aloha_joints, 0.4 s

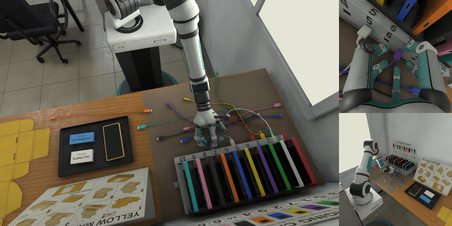R joints -32 44 113 -139 36 -88, 662 263 851, 82 5 -57, -13 -95 -28, 52, tips 0 -39 148, 39 -13 147, 21 30 147, -12 23 144, -25 -10 145. Torso joints 654. Base. Camera 802 66 1599, -38 6 -92, 20 98 -2
[-0.561, 0.760, 1.978, -2.421, 0.635, -1.538, 0.33, 0.000, -0.039, 0.148, 0.039, -0.013, 0.147, 0.021, 0.030, 0.147, -0.012, 0.023, 0.144, -0.025, -0.010, 0.145, 0.654, 0.000, 0.000, 0.000]

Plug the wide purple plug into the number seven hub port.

[-0.585, 0.700, 2.045, -2.390, 0.636, -1.550, 0.50, 0.000, -0.042, 0.147, 0.040, -0.013, 0.147, 0.025, 0.035, 0.146, -0.038, 0.047, 0.143, -0.058, -0.018, 0.142, 0.654, 0.000, 0.000, 0.000]
